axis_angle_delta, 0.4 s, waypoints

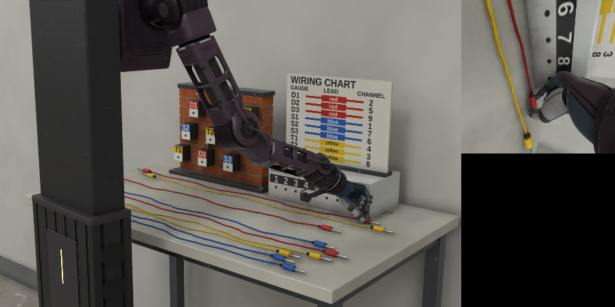R 518 -368 15, 18 -62 -77, 96 29 -1, 11, tips 13 22 104, 13 55 106, 5 37 62, -9 34 56, -18 33 50. Base. Camera -913 -1335 561, 68 70 -22, 72 -70 0

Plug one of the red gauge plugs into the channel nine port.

position: 0.0 0.0 -0.3; rotation: 0.05 -1.00 -0.02 0.1; gripper: 0.6; thumb: 0.0 0.5 0.0; index: 0.1 -0.6 0.0; middle: 0.0 0.0 0.0; little: 0.1 0.0 -0.1
base: 0.0 0.0 0.0
